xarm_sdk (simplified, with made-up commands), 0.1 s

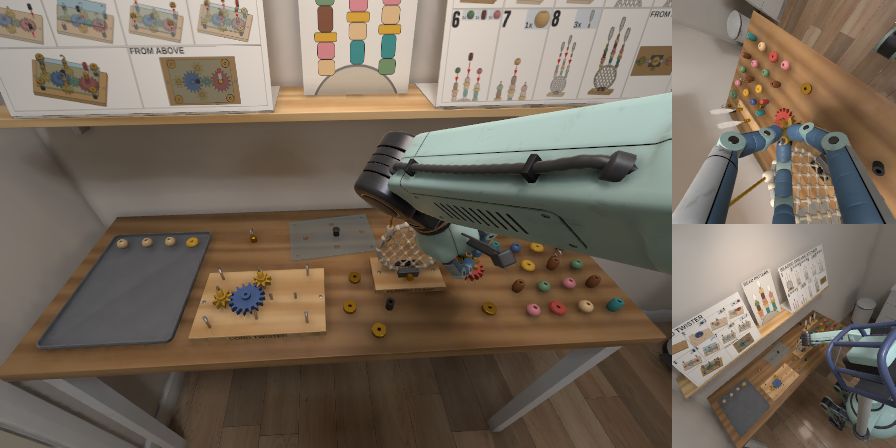R 421 -34 154, 19 -63 -75, 1 77 -64, 7, tips 0 -11 146, 10 6 146, -11 6 146. Base. Head -3 42. Camera 105 206 518, 74 -4 -67, -5 -100 0
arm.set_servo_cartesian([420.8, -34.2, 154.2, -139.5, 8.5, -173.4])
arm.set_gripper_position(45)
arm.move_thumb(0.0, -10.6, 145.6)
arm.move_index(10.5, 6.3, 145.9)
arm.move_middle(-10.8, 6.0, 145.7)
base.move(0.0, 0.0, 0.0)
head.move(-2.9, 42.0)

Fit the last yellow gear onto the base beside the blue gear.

arm.set_servo_cartesian([414.0, 18.6, 147.7, -142.7, 7.5, -175.8])
arm.set_gripper_position(0)
arm.move_thumb(0.0, -3.9, 142.5)
arm.move_index(-2.1, 0.4, 138.4)
arm.move_middle(1.2, 1.2, 138.9)
base.move(0.0, 0.2, 0.0)
